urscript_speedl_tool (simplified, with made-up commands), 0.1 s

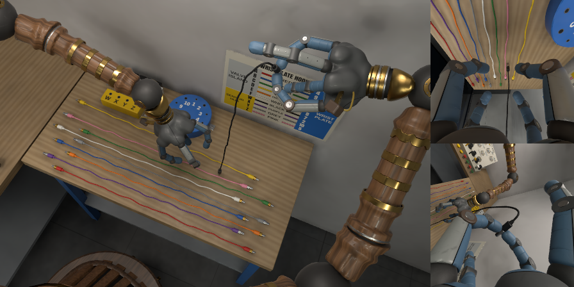R 146 592 469, -86 34 37, 23 -40 89, 7, tips 0 -15 162, 116 0 176, 0 12 160, -124 0 174. L -27 1090 524, 42 89 -18, -30 32 90, 80, tips 0 50 179, 49 0 179, 0 -50 179, -50 0 179. Base. Camera 1243, 4 89 45, 100 -5 0

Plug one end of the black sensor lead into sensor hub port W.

right: speedl(in_tool([0.001, 0.002, 0.003, 0.00, 0.00, 0.00]), a=5)
right: rq_move(255)
right: set_thumb([0.000, 0.000, 0.000])
right: set_index([0.000, 0.000, 0.000])
right: set_middle([0.000, 0.000, 0.000])
right: set_ring([0.000, 0.000, 0.000])
left: speedl(in_tool([-0.009, 0.025, 0.104, 0.00, 0.00, 0.00]), a=5)
left: rq_move(159)
left: set_thumb([0.000, -0.045, 0.000])
left: set_index([-0.051, 0.000, 0.001])
left: set_middle([0.000, 0.048, 0.001])
left: set_ring([0.048, 0.000, 0.001])
set_base([0.000, 0.000, 0.00])
